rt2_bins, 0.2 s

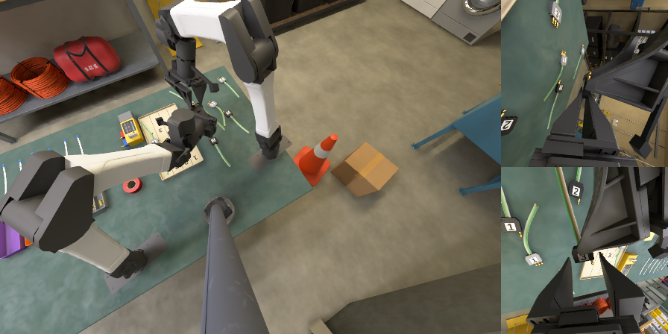R 354 -177 122, -1 39 -92, -26 89 38, 49. L 332 -176 117, 52 -79 -34, 8 -35 93, 8. Camera -118 -37 619, 27 -24 -93, -66 -75 0

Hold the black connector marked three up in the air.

0 137 129 133 127 128 128 88 128 128 128 128 128 128 255
